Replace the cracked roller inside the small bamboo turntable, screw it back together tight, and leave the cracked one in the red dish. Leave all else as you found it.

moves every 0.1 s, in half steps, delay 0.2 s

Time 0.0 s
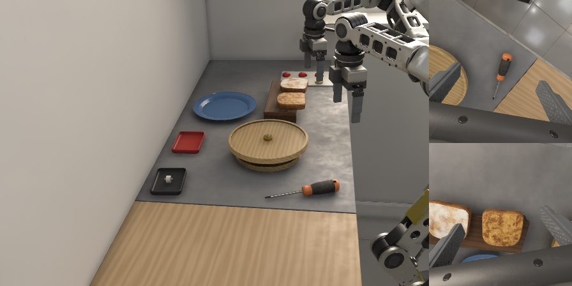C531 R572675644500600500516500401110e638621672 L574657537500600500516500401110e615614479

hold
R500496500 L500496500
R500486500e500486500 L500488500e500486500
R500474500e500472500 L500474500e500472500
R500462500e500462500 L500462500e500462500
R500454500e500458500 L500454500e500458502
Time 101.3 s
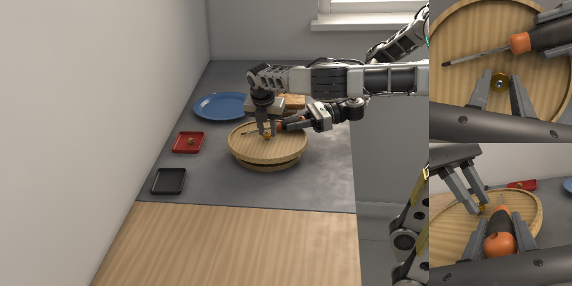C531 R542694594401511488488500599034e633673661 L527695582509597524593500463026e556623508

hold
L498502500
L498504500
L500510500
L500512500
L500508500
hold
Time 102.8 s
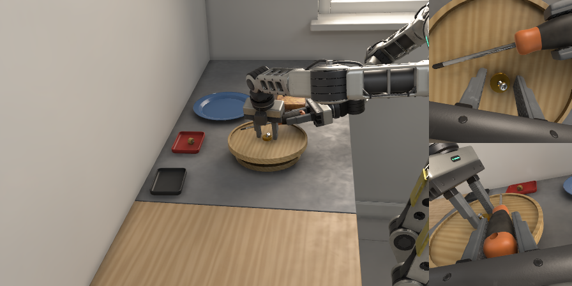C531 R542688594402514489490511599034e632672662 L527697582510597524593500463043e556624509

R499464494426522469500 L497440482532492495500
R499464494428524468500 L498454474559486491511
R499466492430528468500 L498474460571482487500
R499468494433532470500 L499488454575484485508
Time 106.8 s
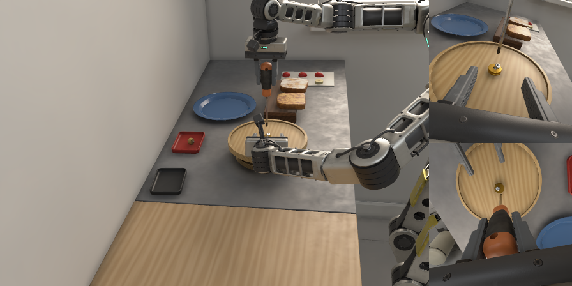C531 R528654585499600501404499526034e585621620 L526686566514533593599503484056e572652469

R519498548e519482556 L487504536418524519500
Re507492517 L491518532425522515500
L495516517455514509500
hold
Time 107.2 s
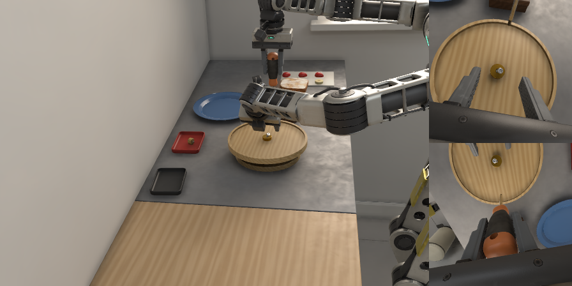C531 R534653600500600500404500526034e590619639 L526686576519579558594502467056e559630484

hold
hold
hold
hold
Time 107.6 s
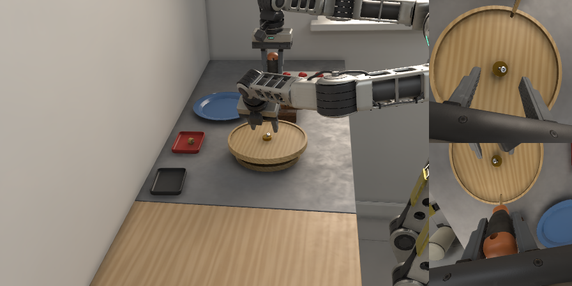C531 R534653599500600500404500526034e590618639 L525687577518587546593500463056e557625495

L506524515500500500489
L510548529
L512548526
L507532517
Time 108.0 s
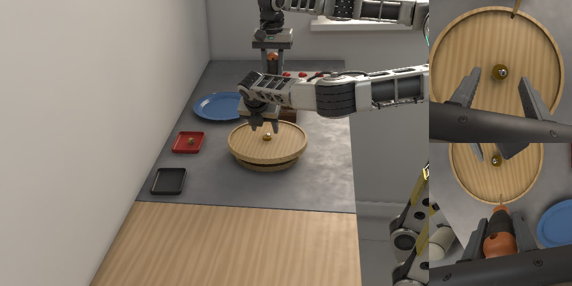C531 R534653599500600500404500526034e590618639 L526691579518587546593500463045e557626496

L503516508
hold
L500500500
L500500500500500500460
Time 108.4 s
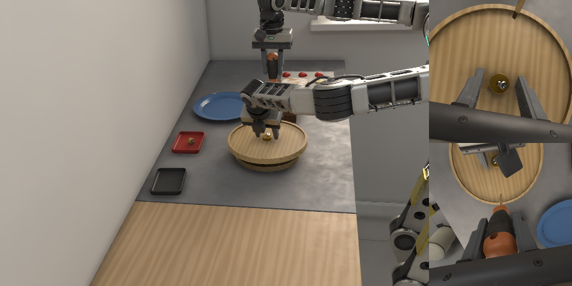C531 R533653599500600500404500526034e590618639 L527697582518587546593500463045e557630500

L500500500500500500460
L500500500500500500468
hold
hold
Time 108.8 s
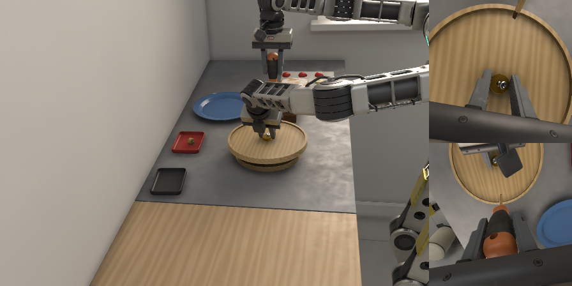C531 R534653599500600500404500526034e590618639 L527697582518587546593500463026e557630500

hold
L500494500
L500488500
L500486500
L500488500
hold
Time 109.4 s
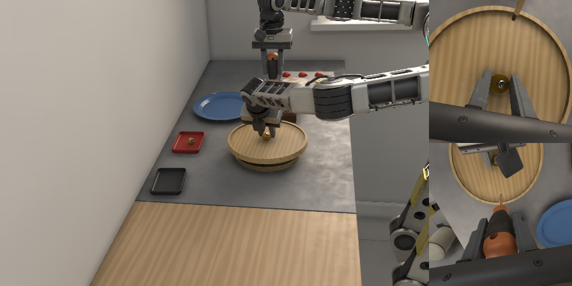C531 R533653599500600500404500526034e590618639 L527695582518587546593500463026e557629500

hold
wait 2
L498502500
L498504500
L500506502
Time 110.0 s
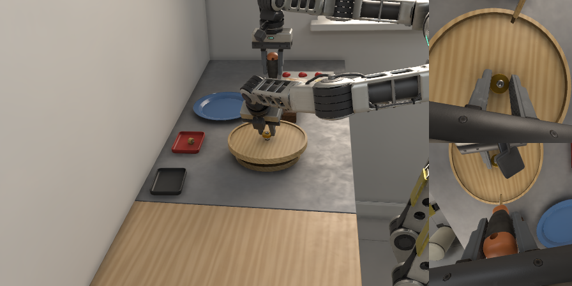C531 R533653599500600500404500526034e590618639 L527694582518587546593500463026e557628499

L500506500
L500504500
L500502500
hold
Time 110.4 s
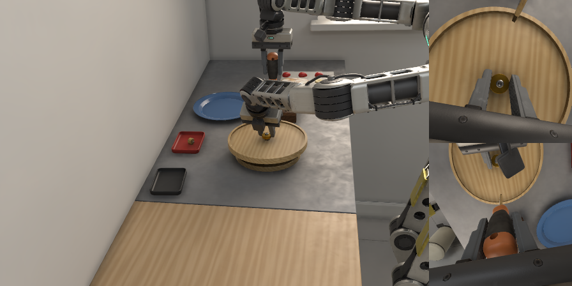C531 R533653599500600500404500526034e590618639 L527695582518587546593500463026e557629500

hold
hold
L502500500
L502502498
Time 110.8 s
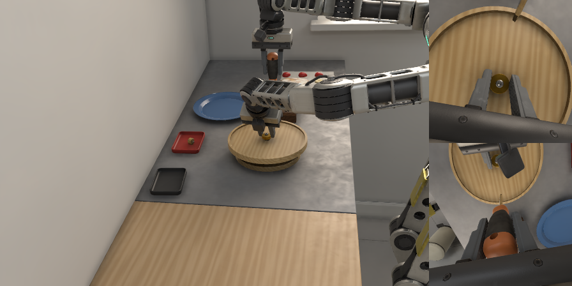C531 R533653599500600500404500526034e590618639 L527695583518587546593500463026e557629500

L500506498
L500506498
hold
hold
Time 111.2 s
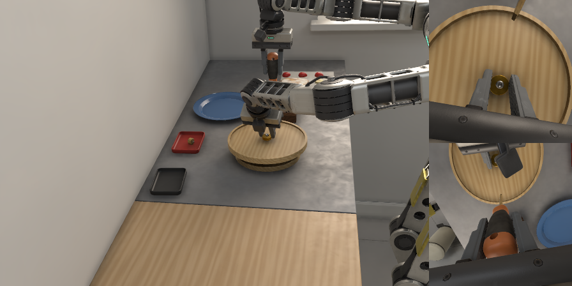C531 R534653599500600500404500526034e590618639 L527696582518587546593500463025e557630500

L498502500496500501500
L498498500492500503500
L500498502489500506500
L498498502489500506500
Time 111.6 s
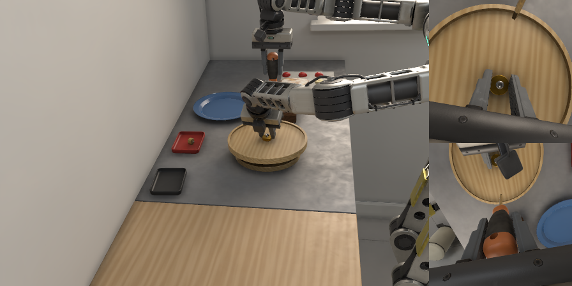C531 R534653599500600500404500526034e590618639 L527697582518588545593499463025e557630500

L500500502
L500502500
L500502500500500500500
L500502500
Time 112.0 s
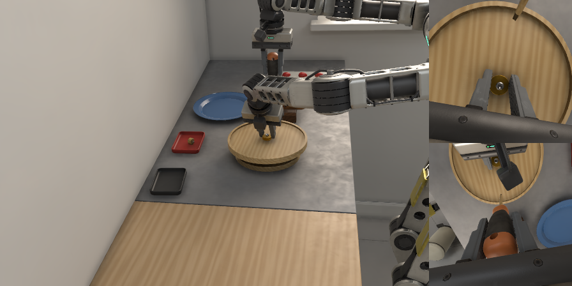C531 R534653599500600500404500526034e590618639 L527697583516591539593500463025e556627503

hold
hold
L500502500500500500519
hold
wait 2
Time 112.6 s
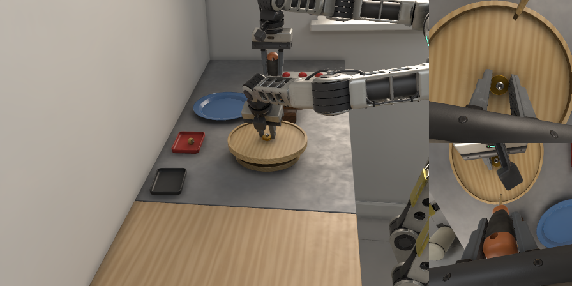C531 R534653599500600500404500526034e590618639 L527697583516591539593500463032e556627503

L500484498
L497454492
R492500475 L495440481518494497510
R478502433e480478434 L497444466551484490500
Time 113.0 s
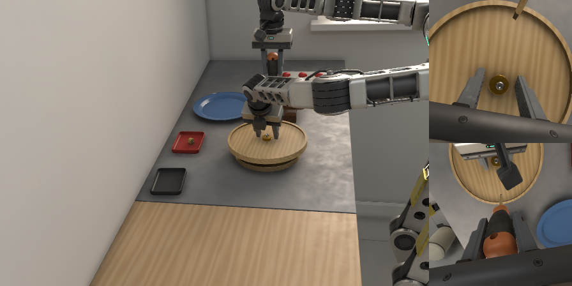C531 R533653599500600500404500526034e590618639 L527696583516591539593500463044e556627502

R468504408e478478408 L496462448577478484514
R471502417e485484413 L496484434584476483500
R482502448 L499504441582480481500
R491500481 L501522453580484480500
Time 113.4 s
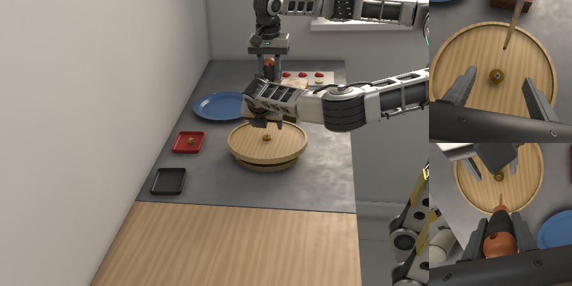C531 R529654587501600500404501526034e587616627 L526684576516572568596504473068e560631482

L501528465566488482500
L499518482535492491500
R502500500
hold
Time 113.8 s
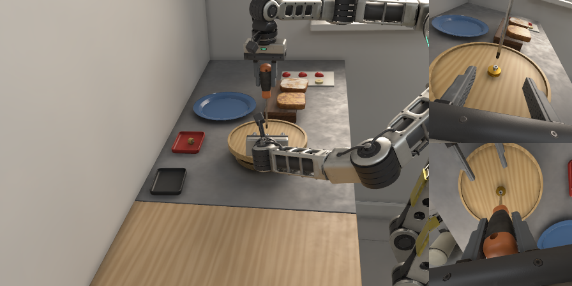C531 R527654580500600500404500526034e586614619 L526687565512522597599500487068e574654469

hold
L500502500
R500500500500494500500
R500500500500458500500
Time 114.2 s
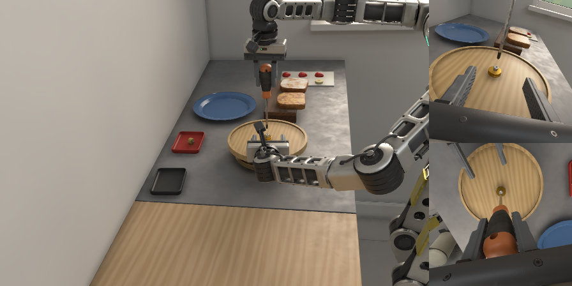C531 R527654580500600500404500526034e586614619 L526688564511518598599500489068e575656469

R500500500500418500500
R500500500500398500500
R500500500500392500500
R500500500500392500500e500494500
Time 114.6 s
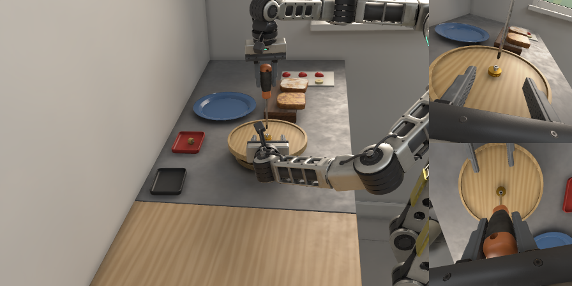C531 R527654580500600500400500495034e586615619 L526688564511518598599500489068e575656469

R500500500500392500500
R498498500500392500500
R500500500500392500500
R500502500500392500500
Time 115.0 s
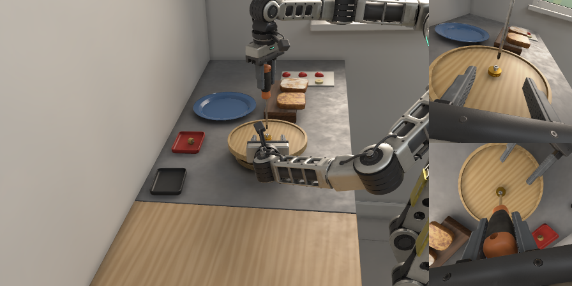C531 R527654580500600500435500424034e586614619 L526688564511518598599500489068e575656469

R500502500500392500500e500496500
R500500500500390500500
R500498500500390500500
R500500500500392500500
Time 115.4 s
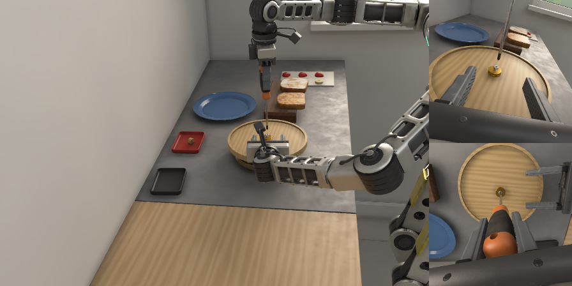C531 R526655580500600500512500401034e586615619 L526688564511518598599500489068e575656469

R500502500500392500500
R500502500500392500500e500496500
R500500500500392500500
R500498500500392500500
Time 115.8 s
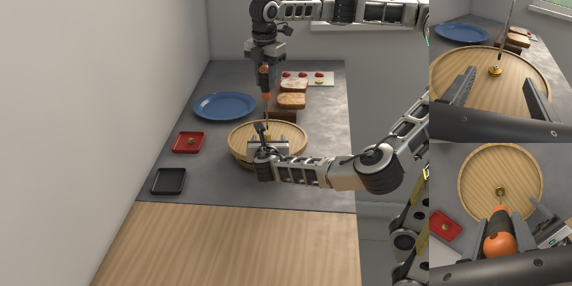C531 R526655580500600500581500441034e586615619 L526688564511518598599500489068e575656469

R500500500500392500500
R500500500500392500500
R500500500500390500500e502496502
R500502500500390500500
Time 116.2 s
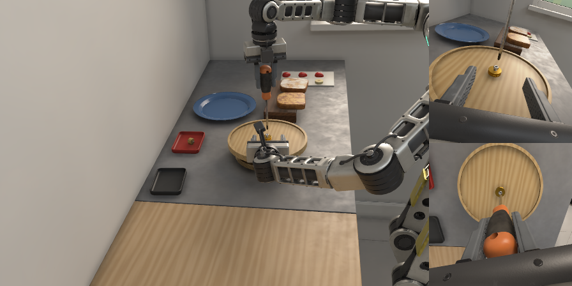C531 R526655580500600500598500519034e586615619 L526688564511518598599500489068e575656469

R500500500500392500500
R500500498498392500500
R500500498498392500500e503496504
R500500500500392500500
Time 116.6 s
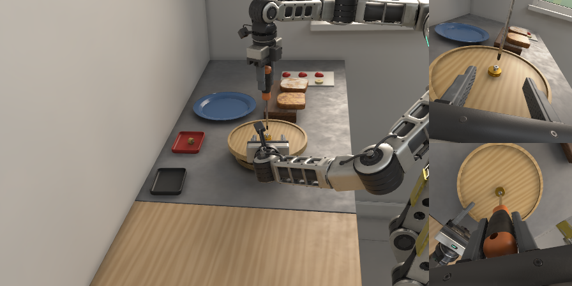C531 R526655580501600500552499585034e586614618 L526688564511518598599500489068e575656469

R500500502500396502500
R500500500500432500500
R500500500500476500500
R500500498500496500500
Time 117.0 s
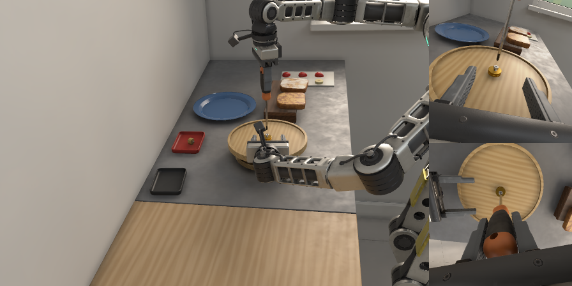C531 R526655580500600500475500597034e586614619 L526688564511518598599500489068e575656469

hold
hold
R500508500
R502516500
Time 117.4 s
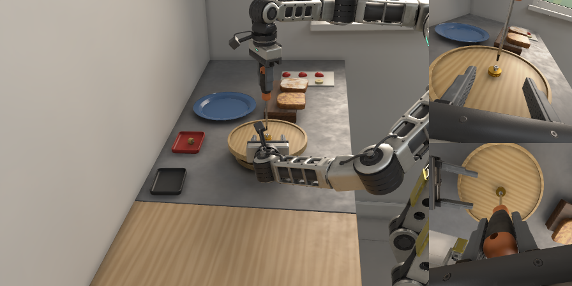C531 R526656580500600500464500593034e586614619 L526688564511518598599500489068e575656469

R500520502
R500518502500508500500
R500510498500548500500
R498506498500592500500e500502498
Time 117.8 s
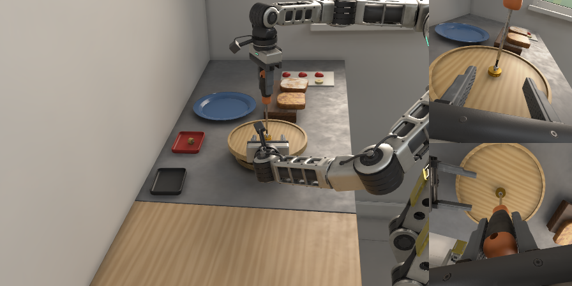C531 R526659580500600500465500594034e586616619 L526688564511518598599500489068e575656469

R498506498500612500500
R498506500500616500500
R498506500500616500500e500502502
R498506500500616500500
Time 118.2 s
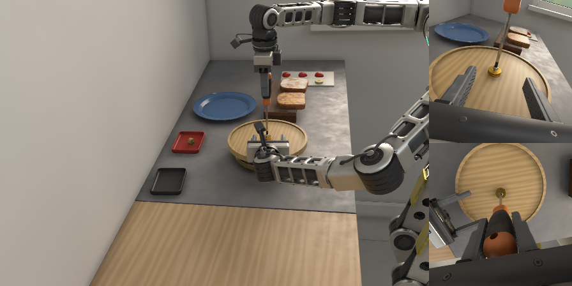C531 R526660580500600500531500595034e586617619 L526688564511518598599500489068e575656469

R498506500500616500500
R498506500500616500500e500502502
R496506501500618500500
R496506503500618500500
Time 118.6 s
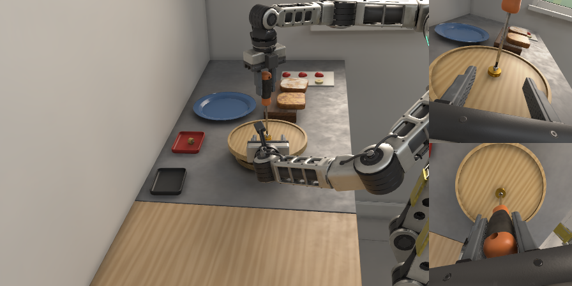C531 R526660580500600500593500537034e586617619 L526688564511518598599500489068e575656469

R498506502500616500500
R498506502500616500500e498500502
R498506502500616500500
R498504502502616500500
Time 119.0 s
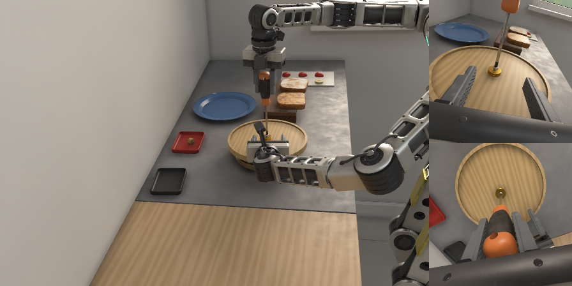C531 R526660581500600500587499452034e585618619 L526688564511518598599500489068e575656469

R500504502502618500500
R500504502500618502500e499502508
R500504502500616502500
R500504502500616500500
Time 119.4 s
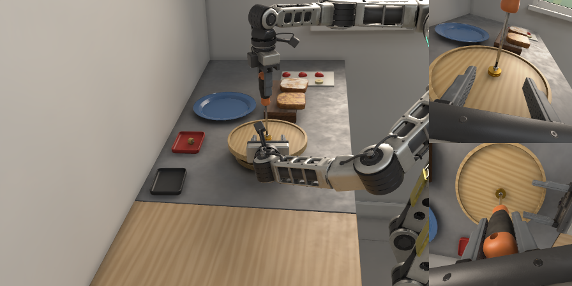C531 R526660581500600500518500402034e585618619 L526688564511518598599500489068e575656469

R500504500502616500500
R500504500502616500500e502502502
R500504500500616500500
R500504500500618500500
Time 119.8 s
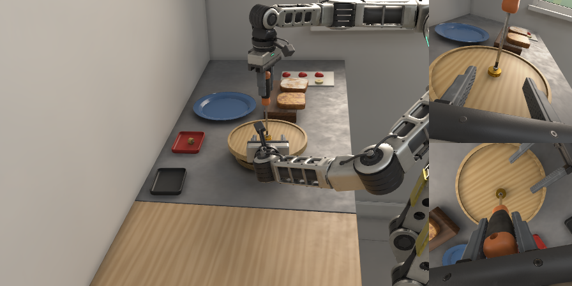C531 R526660581500600500436500423034e585618620 L526688564511518598599500489068e575656469

R500502500500618500500e498498500
R500502500502616500500
R500502500502616500500
R500502498500608500500
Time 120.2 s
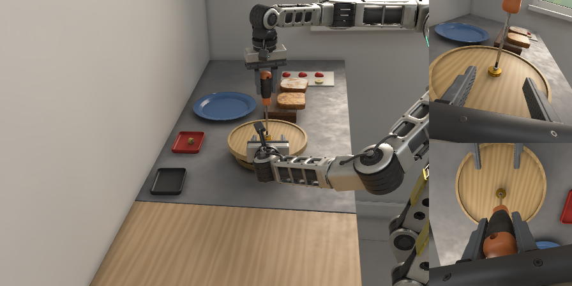C531 R527660581500600499400500501034e586618620 L526688564511518598599500489068e575656469

R500502500500568500500
hold
hold
hold
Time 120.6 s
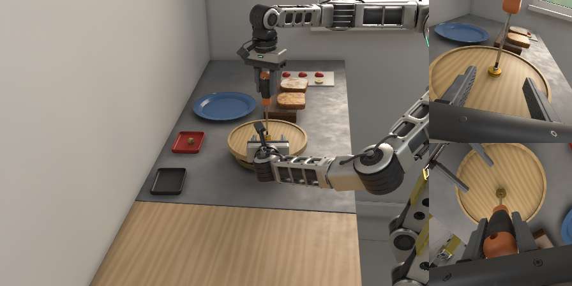C531 R527660581500600500420500559034e585619620 L526688564511518598599500489068e575656469

R500494500
R500488500500492500500
R500488500500452500500
R500494500500408500500e500488498
R500498500500386500500
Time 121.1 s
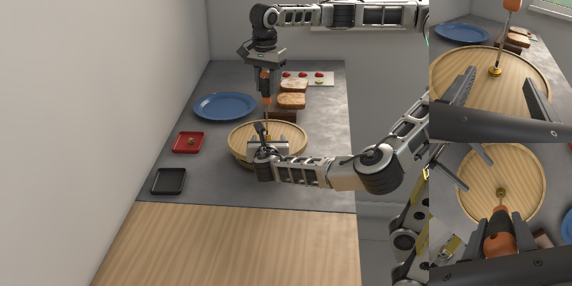C531 R527659581500600500418501558034e585619620 L526688564511518598599500489068e575656469

R498500502500384500500
R498500502500384500500
R500500502500382500500
R500500500500382500500e503492504
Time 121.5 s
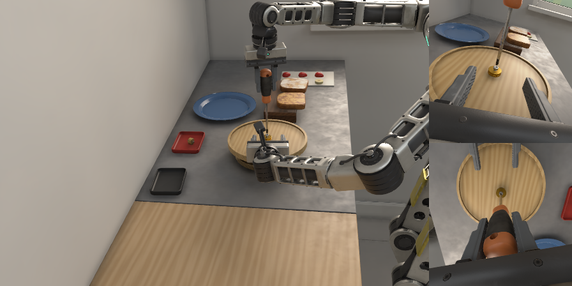C531 R527658581500600500401500484034e585617619 L526688564511518598599500489068e575656469

R498500500498384500500
R498498500498384500500
R498500500500382500500
R498500500500382500500
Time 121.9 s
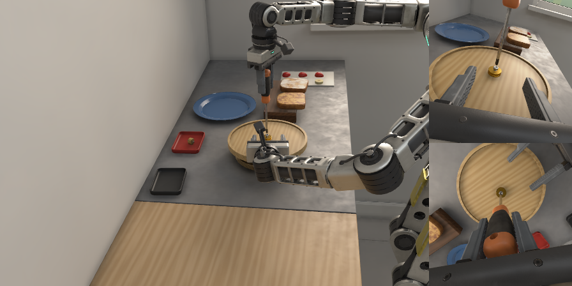C531 R526658581500600500450500413034e586617620 L526688564511518598599500489068e575656469

R500500498500382500500
R500500498500384500500e502494498
R500500498500384500500
R500498498500382502500
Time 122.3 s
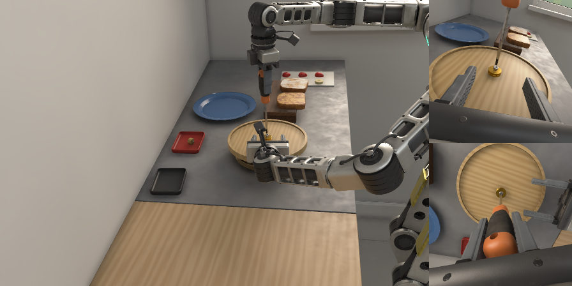C531 R526658581500600500536499407034e585617619 L526688564511518598599500489068e575656469

R500498498500382502500
R500500500500382500500
R500500498500382500500e497494496
R500500498500384500500
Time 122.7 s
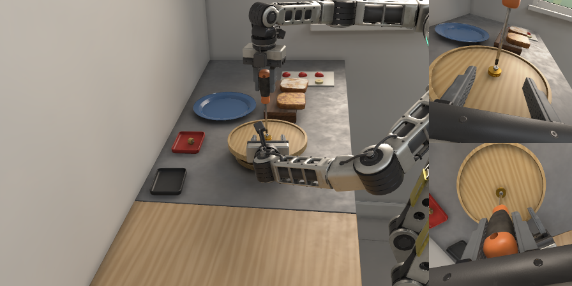C531 R526658580500600500595500469034e586617619 L526688564511518598599500489068e575656469

R502498500500384500500
R502502500500382500500
R500504500500390500500e503498504
R500508500500432500500
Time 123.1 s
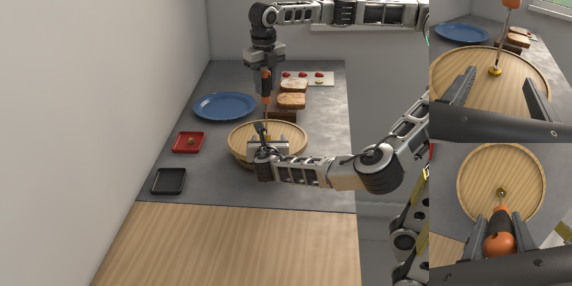C531 R526658580500600500584500554034e586616619 L526688564511518598599500489068e575656469

R500510500500484500500
R500508500500546500500
R498506500500594500500
R498506500500614500500
